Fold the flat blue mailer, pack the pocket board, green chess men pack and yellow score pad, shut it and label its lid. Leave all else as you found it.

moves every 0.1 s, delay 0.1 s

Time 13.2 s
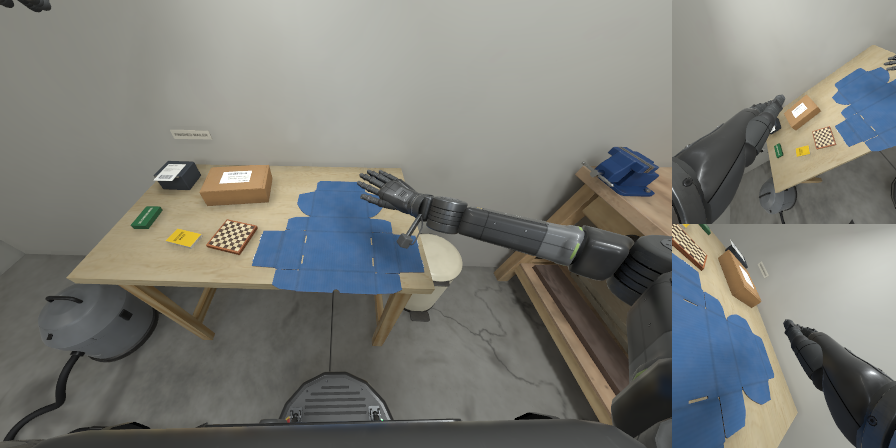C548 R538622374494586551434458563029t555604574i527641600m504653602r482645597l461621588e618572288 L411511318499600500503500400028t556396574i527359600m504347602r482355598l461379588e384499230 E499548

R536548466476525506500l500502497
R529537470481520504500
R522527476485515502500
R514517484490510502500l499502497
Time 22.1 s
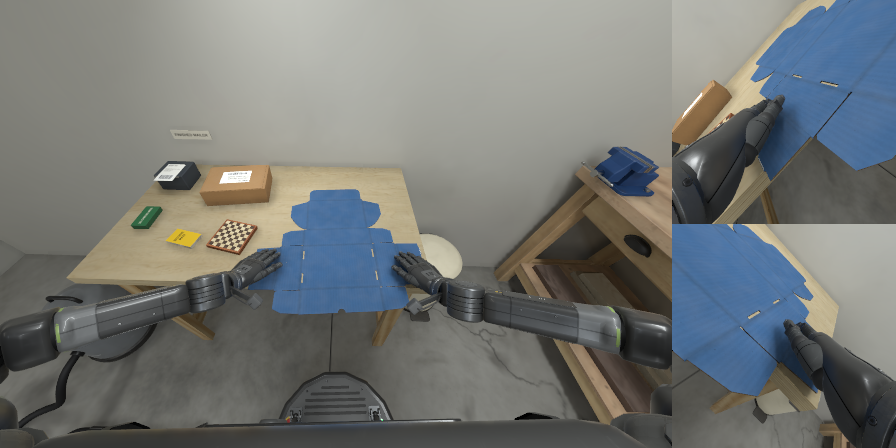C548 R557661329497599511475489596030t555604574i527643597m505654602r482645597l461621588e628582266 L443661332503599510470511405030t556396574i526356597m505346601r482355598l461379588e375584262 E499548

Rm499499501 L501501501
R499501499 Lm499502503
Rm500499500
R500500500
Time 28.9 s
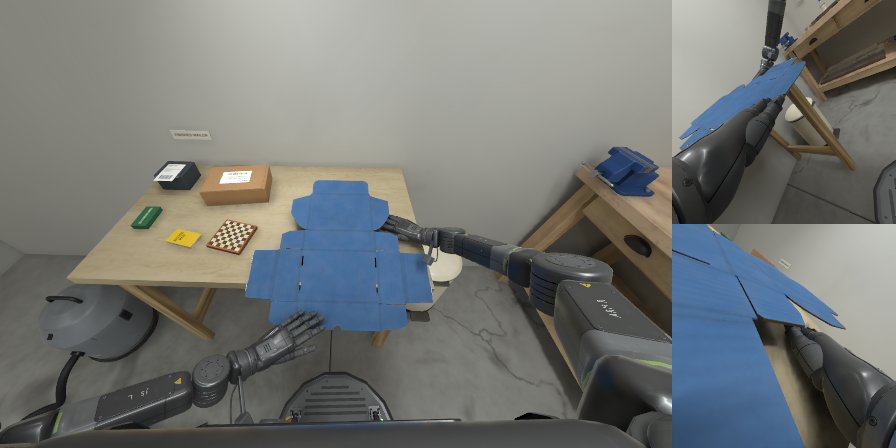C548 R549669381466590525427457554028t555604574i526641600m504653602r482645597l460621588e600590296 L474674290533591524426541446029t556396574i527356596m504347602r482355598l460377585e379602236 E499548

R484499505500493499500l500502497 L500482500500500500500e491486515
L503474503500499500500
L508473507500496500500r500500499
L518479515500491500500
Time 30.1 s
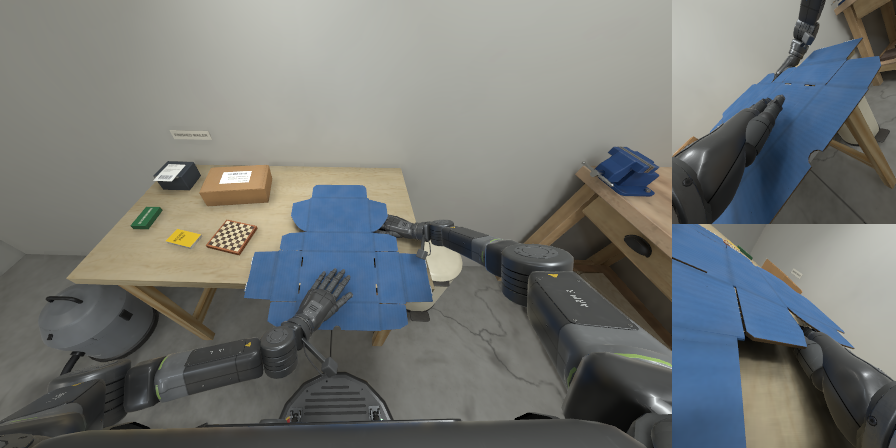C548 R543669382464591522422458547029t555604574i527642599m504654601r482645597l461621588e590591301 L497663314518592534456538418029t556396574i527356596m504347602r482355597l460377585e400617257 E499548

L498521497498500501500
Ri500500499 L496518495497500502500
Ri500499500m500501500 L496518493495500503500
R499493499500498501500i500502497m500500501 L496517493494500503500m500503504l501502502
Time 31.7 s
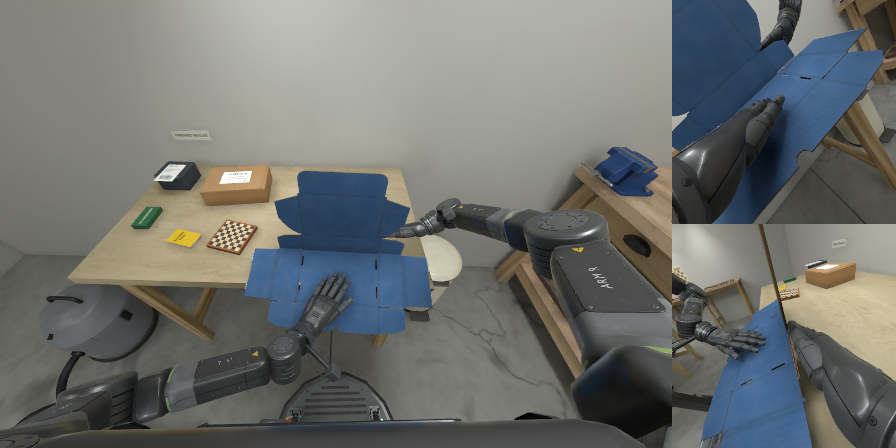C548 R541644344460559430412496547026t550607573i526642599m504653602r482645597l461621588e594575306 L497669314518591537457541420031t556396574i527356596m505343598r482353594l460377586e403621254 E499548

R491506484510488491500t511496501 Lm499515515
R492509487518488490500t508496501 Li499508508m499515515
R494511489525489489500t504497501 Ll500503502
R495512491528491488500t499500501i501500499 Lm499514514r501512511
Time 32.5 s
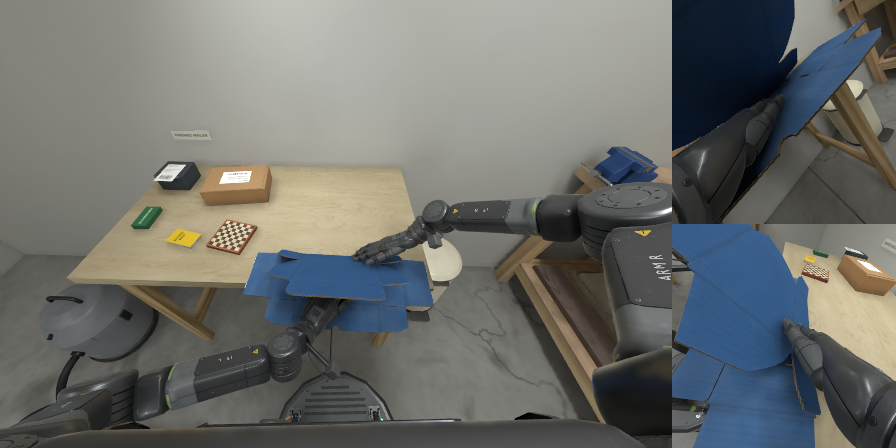C548 R538651337493594466404503528031t557603574i525644596m504654602r482645597l461621588e604560304 L497669314518591536457540419029t556396574i527357597m504347602r482356598l460379587e403621255 E499548

R498515493512497494500i504499500m500499500e504498497 Lm500514513
R498513494507498495500i504495503m500499501l499504495e500499500 Li499507507r501510510l500500499
Ri505495503e495499504 Ll500499499
R497510495499497494500i506496502
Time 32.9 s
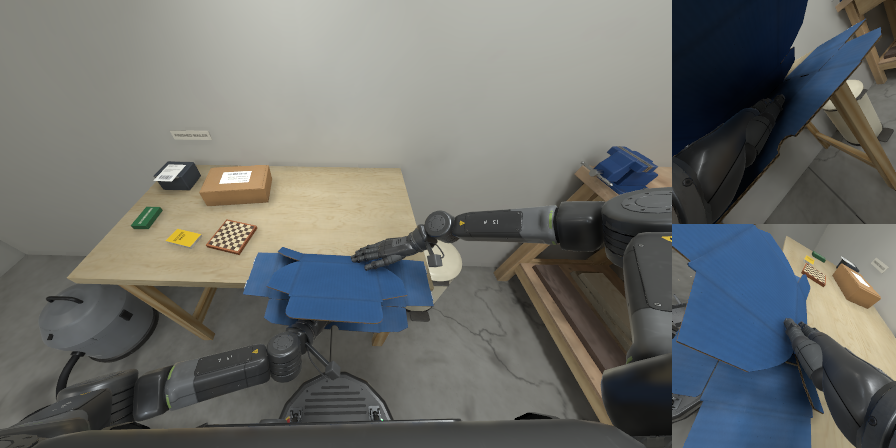C548 R538653337494598483404499528030t556605573i524647592m504654601r482645597l461619590e608559300 L497669314518592536457540419029t556396574i527357597m504346602r482356598l460379586e402621255 E499548

Rt500499503i506497501m500499502 Lr502510510l500499500
Ri507496503 Ll500499500
Rt500498504i507496505 Li499507508m500515514
Rt501498504i508496507m501498502
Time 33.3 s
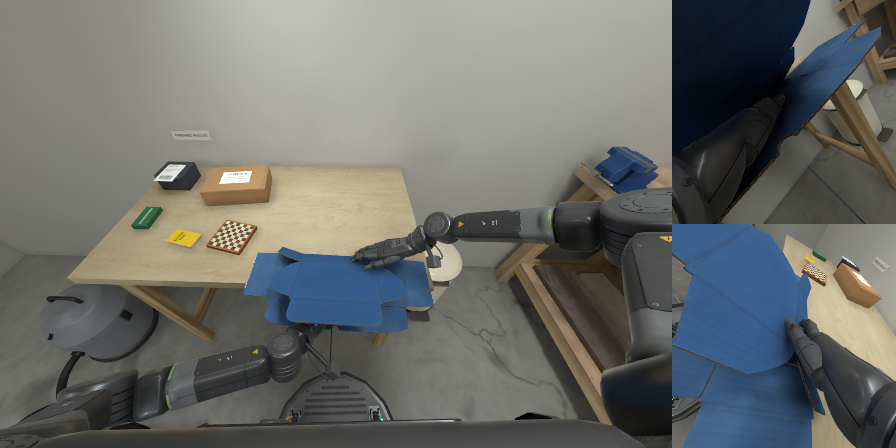C548 R538653337495598482404500528030t555605572i524646590m504655601r482645597l461621588e608559300 L497669314518592536457540419030t556396574i527357597m505346601r482355598l460377585e402621255 E499548

R498505497497497495500i508495507m501499502 Ll500499499
R496499500491498497500t501497503i508495507m501498502 Lm499516514l499499498
R496494504483499501500t501497504i508494507 Li499507507
R499492506475500505500t500498503i508495506
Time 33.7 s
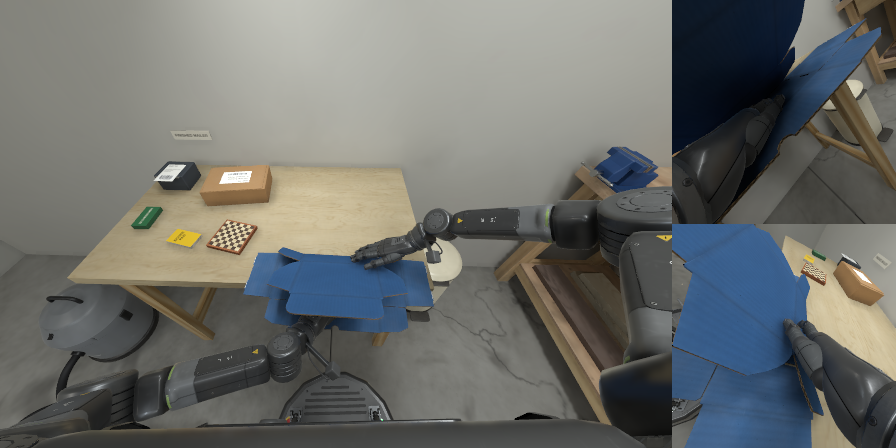C548 R537652337494597476404501529031t556603574i526645594m504653603r482645597l461621588e608559301 L497669314518592536457540419030t556396574i527356597m505346601r482355597l460377585e403621255 E499548

R503491507469502509500i506495506m500501499 Ll500499499
R505490508466505511500t499501500i503494506
R507490509468508512500t499502498i503495505 Li498507508m499516515
R508490510473510511500i499497504 Ll500498497
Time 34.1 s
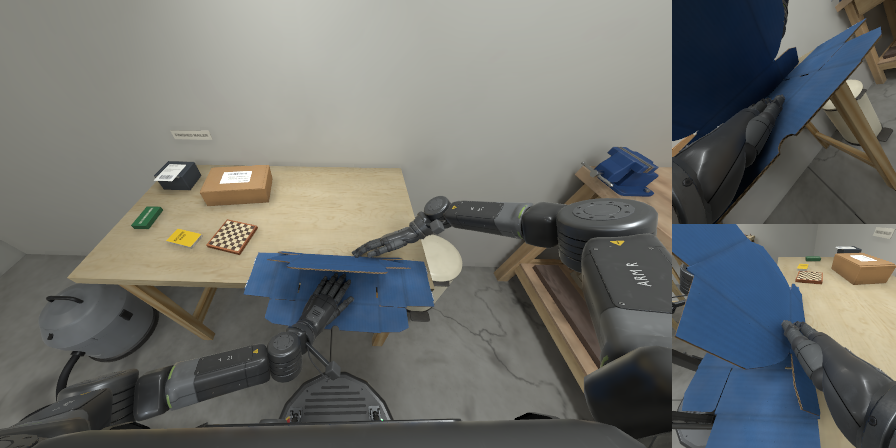C548 R538647338480577440406501533029t556602576i533640599m504654602r482645597l461621588e601567305 L497669314518592536457540419030t556396574i527356596m505346601r483355597l460377585e403621255 E499548

R508492513483511510500i498498503
R508495519496511509500i497501500
R507501529513509507500t501500500i497501499 Ll500499498
R507509545534507505500i496504496 Lm499517515
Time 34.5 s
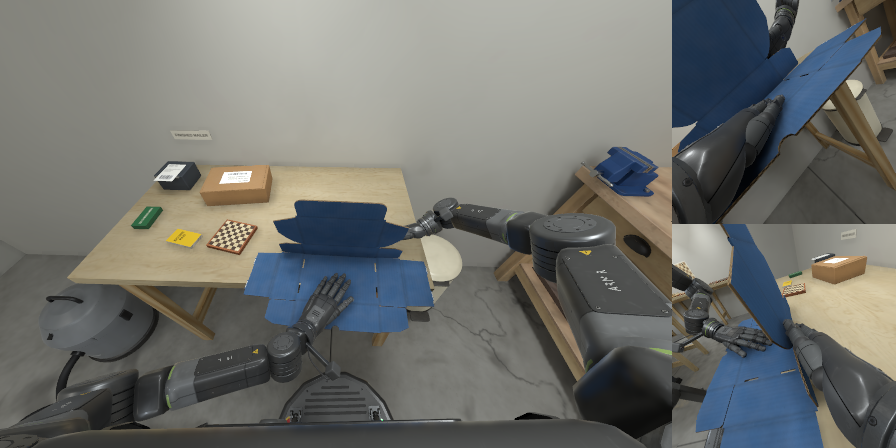C548 R541644344461562432411495546027t556604575i531639601m504654602r482645597l461621588e596576305 L497669314518592536457540419030t556396574i527356597m505346601r482355597l460377586e403621255 E499548

R507516556549505502500t499500500i497504496 Lr501511510l500499498
R510518558552507499500i498503497 Li499507507m499517516
R519515549543508497500 L496513498492499504500l499499499
R536506528525506498500t501500500 L497506501495499502500l499499498
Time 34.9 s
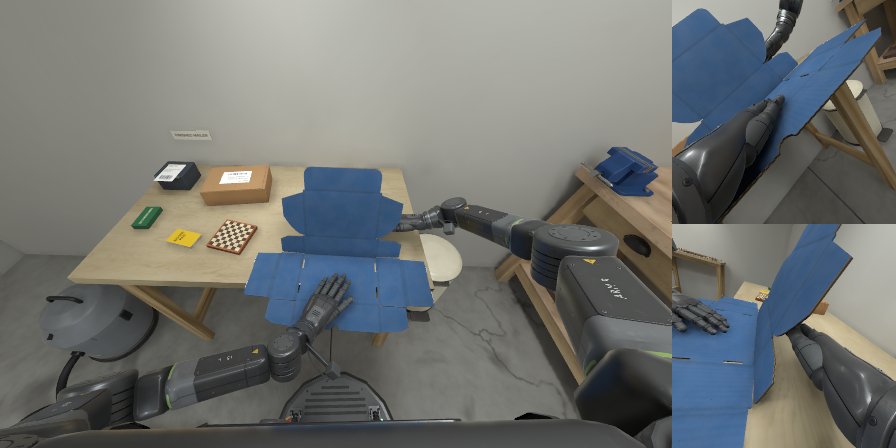C548 R544651366455588482416465541029t555604575i527643597m504654602r482645597l461621588e597580303 L497669314518592536457540419029t556396574i527357597m504347602r482356598l461378587e403621255 E499548

R551498508509504499500t501500500 L499498503496499501500r501510510l500500499e500497509
R557491495502504500500 L499489503497499500500r501510509
R556485487500507500500 L493481502496500501500m499514511r501507506l500501500
R553479481500510500500t501500500 L480473502496505502500i500497497m498511508r501505505l499497497
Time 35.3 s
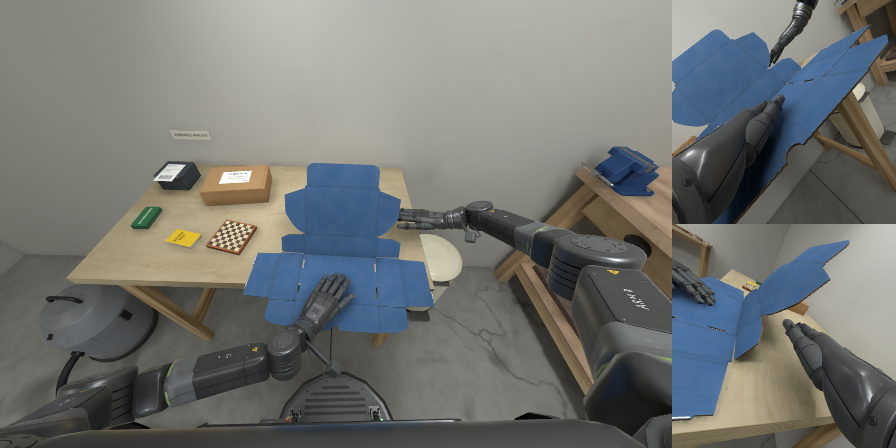C548 R563650369455589498418460541030t556604575i527643597m504654602r482645597l461621588e603581298 L497666314519591537457541420021t556396574i526363603m505357612r483365607l461380589e402620255 E499548

R544478480500511499500 L468466503496510503500i501494494m499505504r499494495
R525485486t499500500 L462463503496512502500m500491493r499491492e454451517
Rt497501500l500499500 L461464503496512502500m501487489r499490490e456446513
L462465503497512502500i500499499m501488490l500500499e460444508
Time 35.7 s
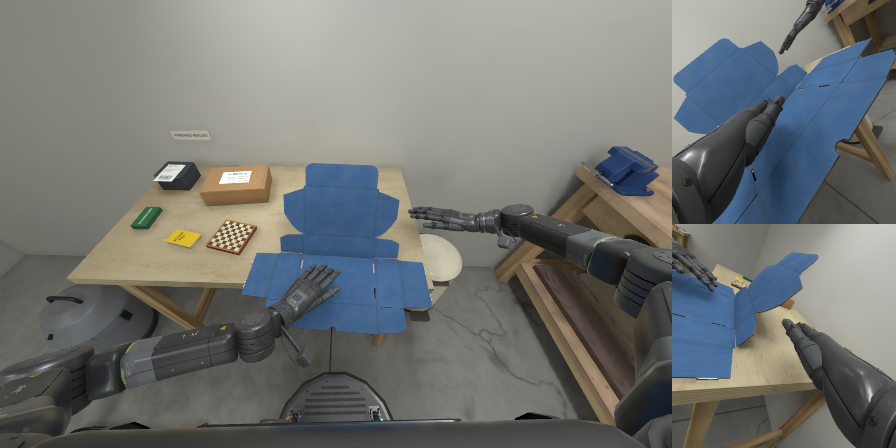C548 R578643364456590503423461550030t557603574i527643597m504654602r482645597l461621588e618574286 L485653316520593530446536424023t556396574i527357598m504359613r483360602l460378587e389608261 E499548

Rt499501500l500499500 L463466504497512502500m501491491
Rl499504495 L463466503497512501500l500499498
L468470502497510501500l500501500
Rt501500500 L481481501l500497496
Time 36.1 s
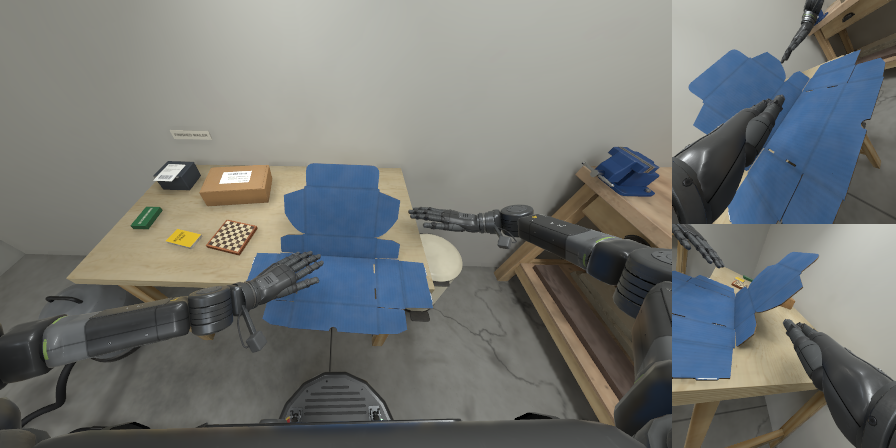C548 R578644364456590503423461550029t555604574i527643597m504654602r482645597l461619590e619574286 L471640316522595523433532432029t556396574i527356597m505347603r482356598l461380589e375586261 E499548

Rt501500500 L494493500499502500500
Ll499496495
Rt499500500
Rt501500500
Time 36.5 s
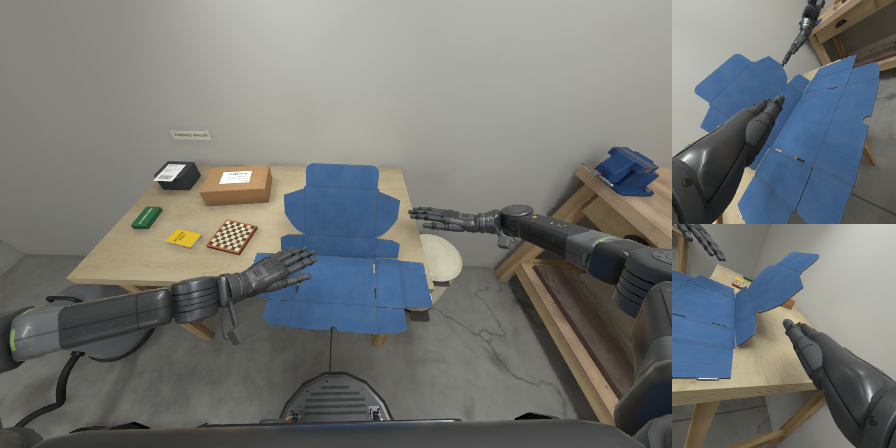C548 R578644364456590503423461550030t556604574i527643597m504654602r482645597l461620588e618574286 L468637317523595521431531434029t556396574i527356597m505347602r482356598l461379588e371578260 E499548

Rt499500500 Lt507505503i499503504m500501501
Rt499500500 Lt521527517i498512512m500510509r501503504l500497497
Rt499500500 Lt517556535i496526522m499522517r502512511l502502502
Lt488581545i496528520m499532517r504528520l507509509
Rt501500500 Lt443589533i497519512m500531513l509511511
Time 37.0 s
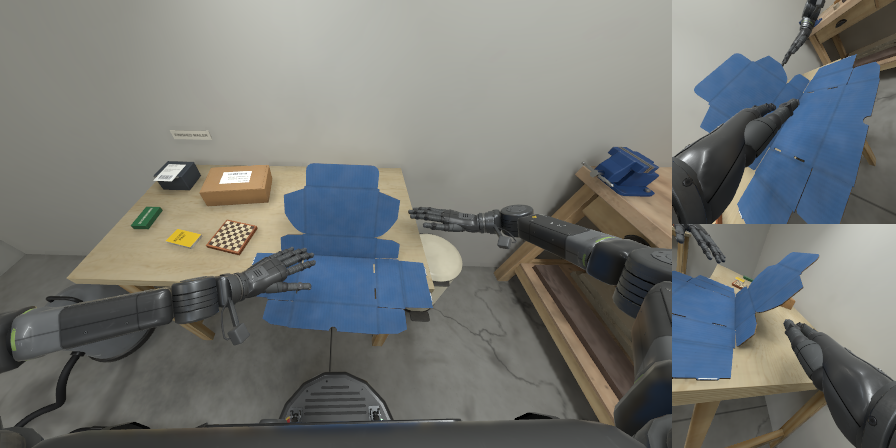C548 R578644364456590503423461550029t555604574i527643597m504654602r482645597l461620588e618574286 L468637317522595521431531434043t575422591i524369610m504358612r483360603l461379588e371578260 E499548

Lt448561515i498514507m500521507r503522511l508511509
Lt464530500m500513503r501513505
Lt487512497l502505503
Lt493505498
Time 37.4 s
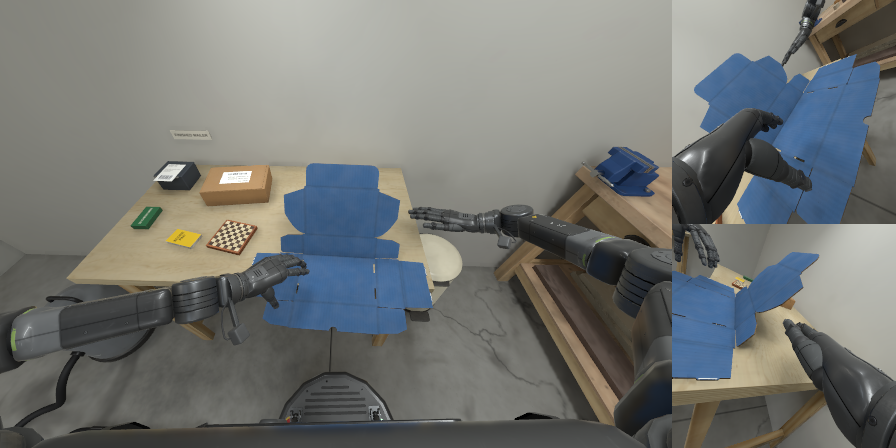C548 R578644364456590503423461550030t556604574i527643597m504654602r482645597l461621588e618574286 L468637317522595521431531434096t522507625i521393624m504391625r487390621l471394601e371578260 E499548

Ll502502502
hold
R499499498 L498499499500501500500t499493501i500507501m500503500r500503500l500501501
R497500493501500501500 L494495500499505502500t500490501i500509501m500508500r500509500l500505503
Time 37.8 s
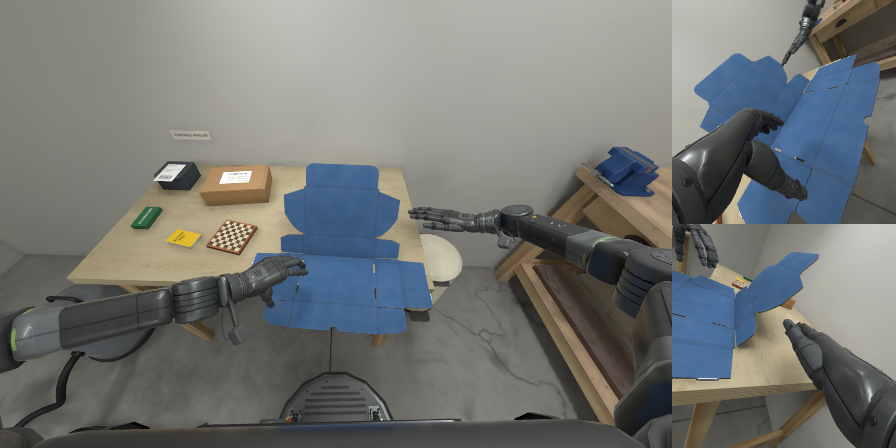C548 R578644364456590503423461550030t556604574i527643597m504654602r482645597l461621588e618574286 L468637317522595521431531434096t515512623i521394624m504394625r487393622l472397603e371578260 E499548

R494502486502501502500 L488491501499510503500t500491501i500508501m500511500r500511500l500507504
R492503482502501502500 L485486502499513503500t500497501i500502500m500499500r500505500
R491502481502501502500 L484486501498513503500t500489501i500506501m500501500r500504500
R491502482503501502500 L485486501498512503500t500499500i500502500m500503500r500502500
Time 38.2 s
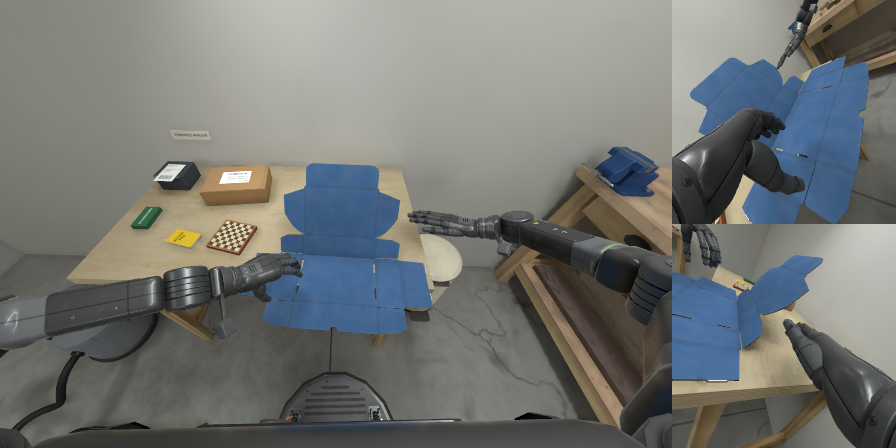C548 R576645360455589505424459550030t556604574i527643597m504654602r482645597l461621588e621574282 L465635317522596517423528442084t515502624i521404625m504402626r487403622l472403606e370570261 E499548

R491503481503500502500 L485486503498512503500t500496500i500502500m500502500
R490503478503500503500 L488486505499513504500t500487500i500508500m500505500
R489504476503501503500 L491486507499514505500t500503500i500499500m500502500e501485506
R488505474504501503500 L494487505498515505500m500502500e502498505
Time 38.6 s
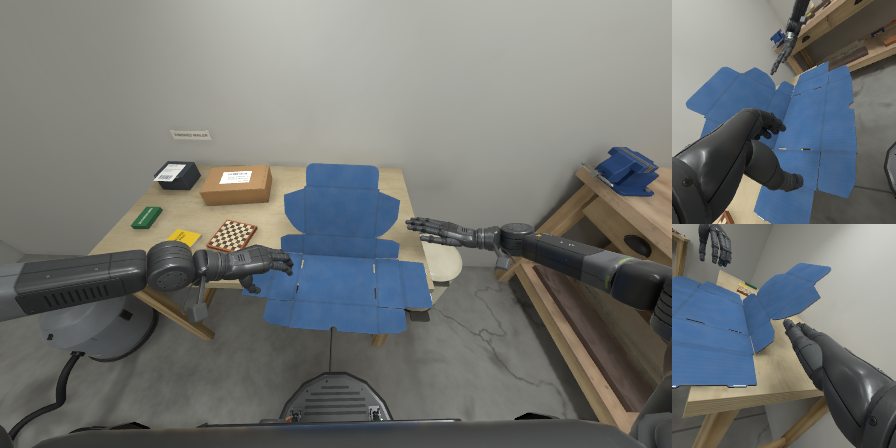C548 R572646353452587508425454549030t556604574i527643597m504654602r482645597l461621588e625575276 L459629318520597512414523455073t515494625i521409626m504404626r487405622l472404607e369557264 E499548

R487505472504501503500 L497487505498515504500e503505506
R483507464505501504500 L511490510499516505500e511501524
R478509454506501506500e510503473 L528494516501517506500
R475511448507502506500 L544498521502517508500
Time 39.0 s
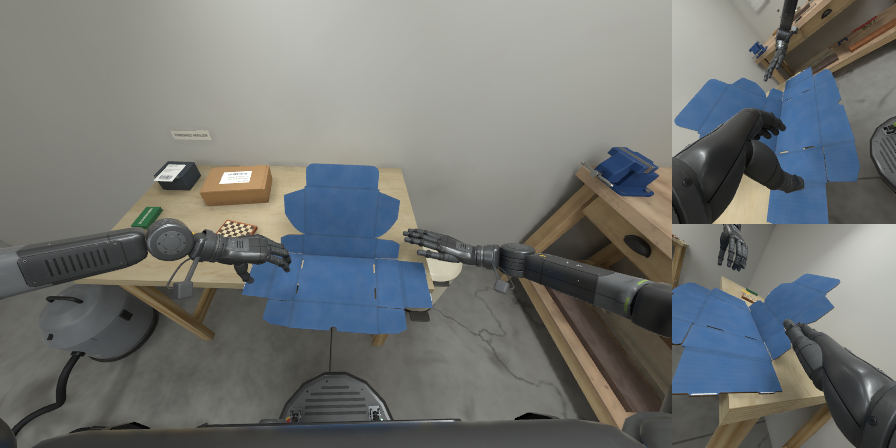C548 R567648342449585514428449547030t556604574i527643597m504654602r482645597l461621588e629576267 L459625321515599506405516473080t515500625i521406626m504405625r487405622l472404607e371557268 E499548

R476511448507502506500 L553501523502515508500
R475512447507502506500 L558503524503514508500
R476511449508501506500 L555505522503512507500e552499550
R474511447508501506500 L546512519503511505500e549504540
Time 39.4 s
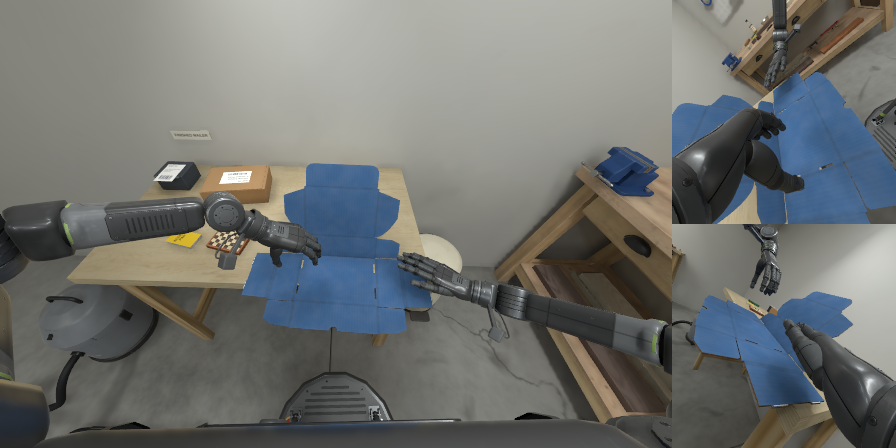C548 R557653322442579523434439544030t556604574i527643597m504654602r482645597l461621588e632578256 L477625330506600506400506495080t515501625i521406626m504405625r487405622l472404607e386556291 E499548

R474511448508502506500 L533522513502508504500e540509528
R473512447508502506500 L518535507e525518515
R473511447508502506500 L507543502501502500500e514524506
R473511448508501506500 L499548500
